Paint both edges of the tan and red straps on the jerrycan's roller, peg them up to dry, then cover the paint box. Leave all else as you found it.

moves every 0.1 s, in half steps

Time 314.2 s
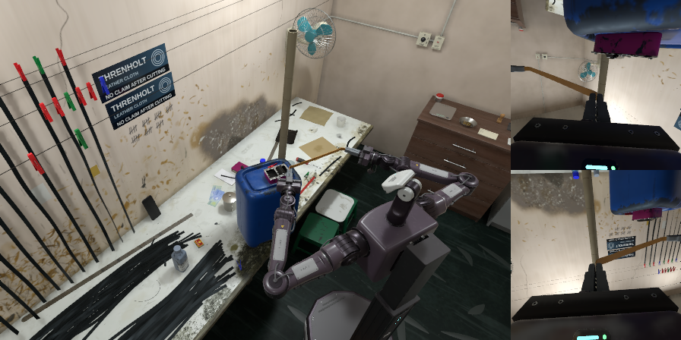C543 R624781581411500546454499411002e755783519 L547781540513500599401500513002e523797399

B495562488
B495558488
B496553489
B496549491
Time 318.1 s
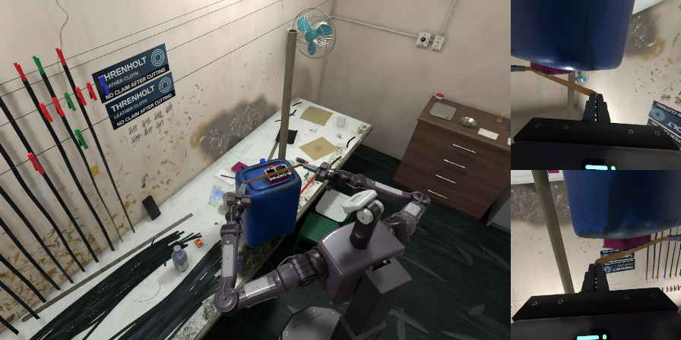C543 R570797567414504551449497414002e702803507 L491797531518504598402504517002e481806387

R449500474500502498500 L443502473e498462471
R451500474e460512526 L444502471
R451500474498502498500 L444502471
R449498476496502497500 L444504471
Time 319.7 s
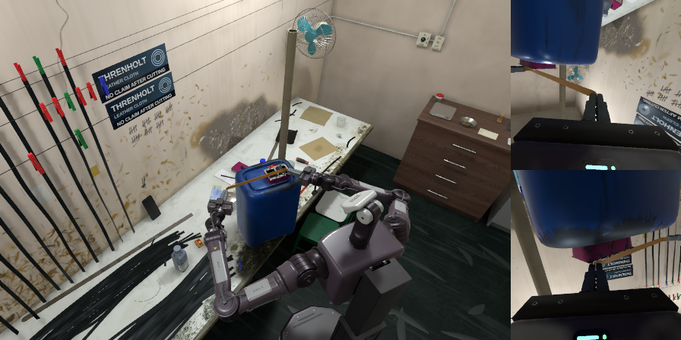C543 R551797559414510550449494414002e686808516 L472798523517504598402504517002e482798380

R563502526512502504500e555484474 L555502523
R563500528e551484473 L555502523
R563500528504502501500e547482473 L555502525
R563500528e545480472 L557502525
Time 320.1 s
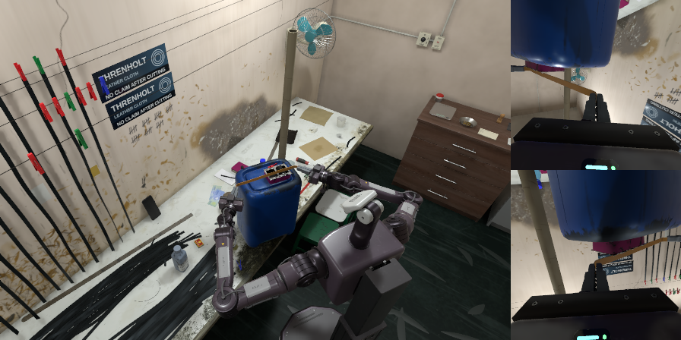C543 R564797564414505551449498414002e697804510 L485798528517504598402504517002e481799384

R563502528502502502500e543478472 L557500525
R563500528 L557500525
R563502528 L555502525
R562500530500502500500 L557500525500500502500
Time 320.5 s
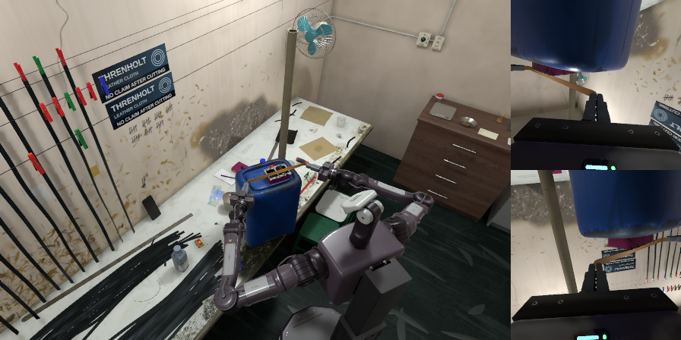C543 R577797570414504551449497414002e706800504 L498797534517504598402504517002e481809391

R562502530500502502500 L557500525
R562506530500502502500 L557498525499498504500
R563508528499502504500 L557498525499498504500
R563512528499502504500 L557498525499500504500
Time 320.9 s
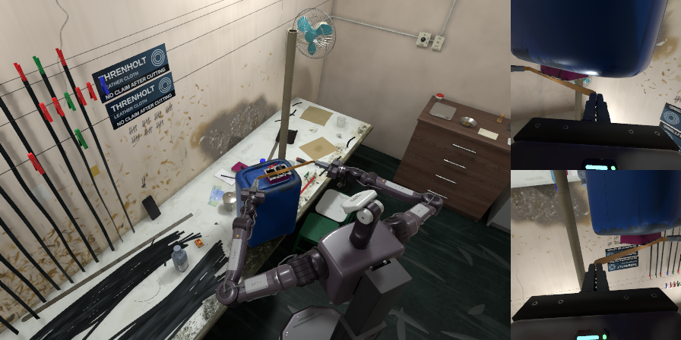C543 R590799576414503551449495414002e712795498 L511797540517506598401501517002e482816401

R563514528499502504500 L557498525499500506500
R561516527499502506500 L557500525497498506500
R562514530 L557500525495498503500
R562514530500502502500 L557502525494498501500
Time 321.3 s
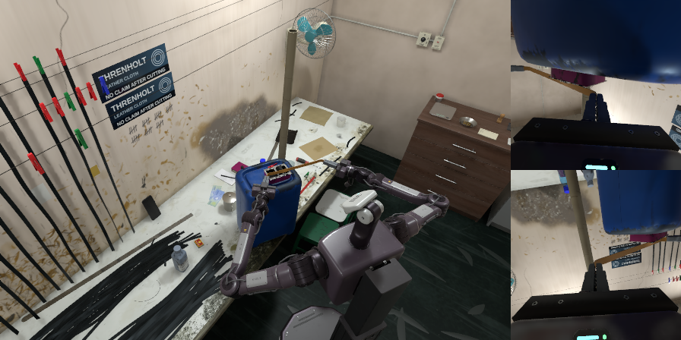C543 R602802582414501551450492414002e716791493 L523796546517508598401498517002e485821413

R561510527500502502500 L557502525490498497500
R561508527 L555504525485498494500
R555504525 L549504524477498490500
R549502522 L541502520472498488500
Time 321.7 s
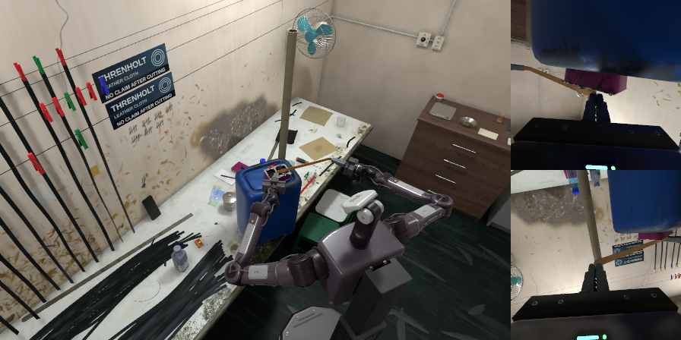C543 R614803587414500550450491414002e718788491 L535796551517519597401505516002e489823428

R542502518 L536502518477498490500e514476571
R536502516 L532502515485498494500
R526502512 L523500508
R519500507 L514502502
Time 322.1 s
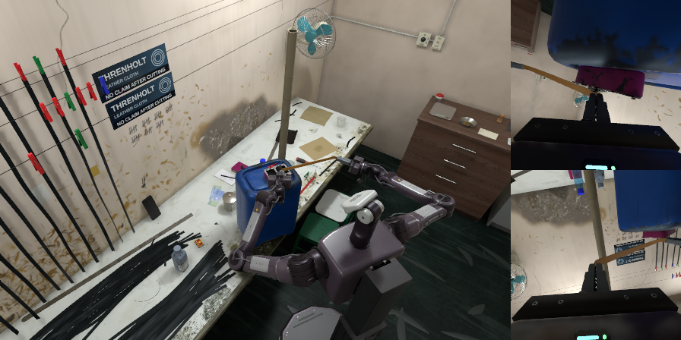C543 R621804590414500550450491414002e719787489 L542796555517530594402512514002e492819439

R506500501 L502504498
R494500497 L491502495
R483500491 L479502489504500501500
R475498488 L470504483508500503500
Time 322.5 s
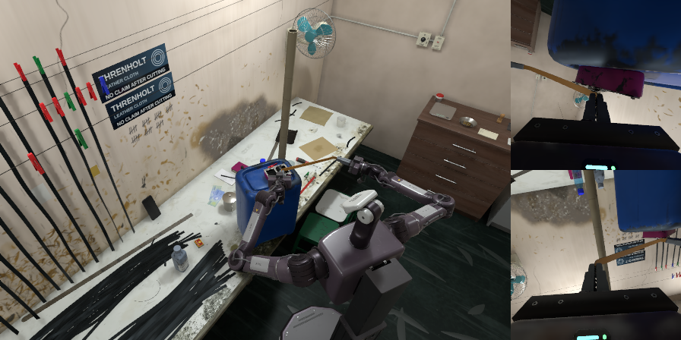C543 R620804590414500551450491414002e719787490 L541796554517529594402511515002e491820438

R468498483 L465504478517500509500
R464498482 L461502478526502512500
R459496480 L454502473526502512500
R451494476 L448502472521500509500
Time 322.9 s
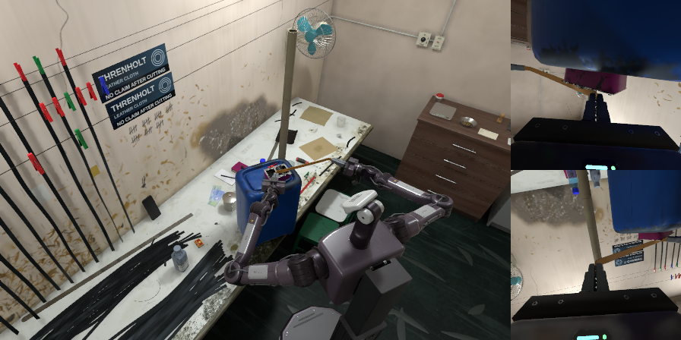C543 R611803586414500551450491414002e718789491 L532797550517515597402502517002e487823423

R447492474 L444500471516498504500
R447490474503502496500 L442500471510500501500
R449486474 L442500471506500499500
R449486474503502494500 L442502471505498497500e486476445
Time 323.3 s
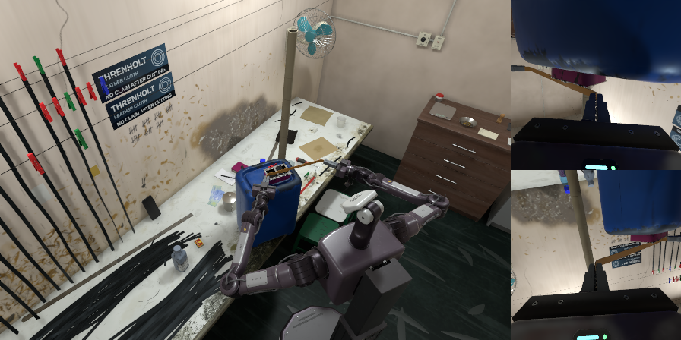C543 R599801580414501551450492414002e715792494 L520796544518508598402499518002e484820410

R447486474503502494500e483512522 L442504471505498497500
R447486474503502494500e480512523 L441504473505498495500
R447488476503502494500e478516525 L441506473
R449490476503502494500e476518527 L441506473503498496500
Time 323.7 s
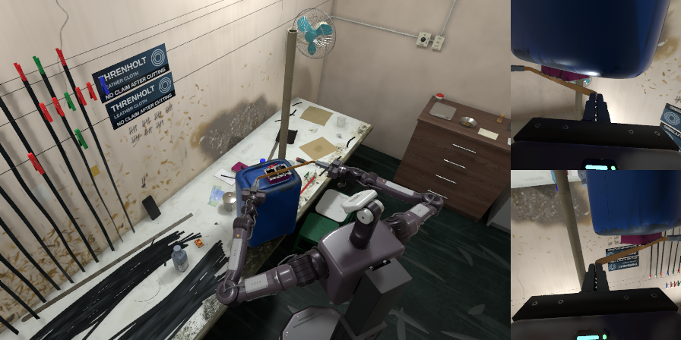C543 R587798575414504551449495414002e711796499 L508797539517505598402502517002e482814399

R449494474e474518526 L442506471
R447496474502502498500 L442504471502500498500
R447500474 L442502471
R449500474 L441502473
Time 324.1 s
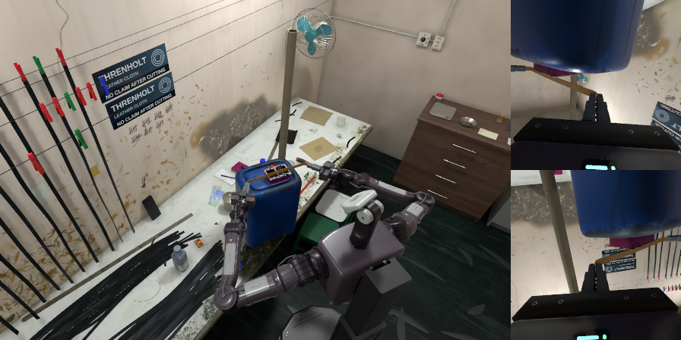C543 R575797569414505551449497414002e705800505 L496798533518504598402503518002e481807390

R453498477 L445502475
R459496480502502498500 L453500477
R470488483 L464490482
R483478489 L477482488
